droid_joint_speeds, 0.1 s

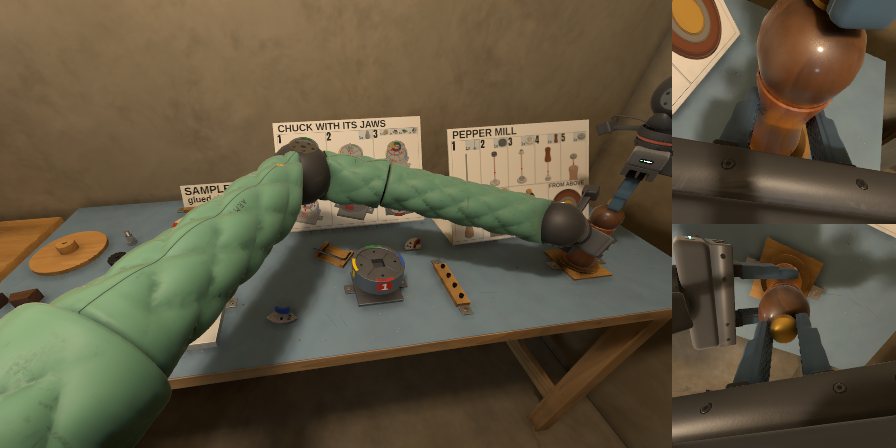R joints 83 62 -67 98 -92 106 160, 777 -461 1033, 0 0 -100, 82 -57 0, 24. L joints 89 -2 -100 86 -147 36 -113, 778 -460 929, 51 -73 -46, -82 -57 0, 43. Torso joints 581. Base. Head 12 36. Camera 148 12 1356, 79 17 -59, 21 -98 -1

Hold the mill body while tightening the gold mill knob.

[0.00, 0.00, 0.00, 0.00, 0.00, 0.00, 0.00, 1.00, 0.00, 0.00, 0.00, 0.00, 0.00, 0.00, 0.00, 0.70, 0.000, 0.000, 0.000, 0.00, 0.00, 0.00]
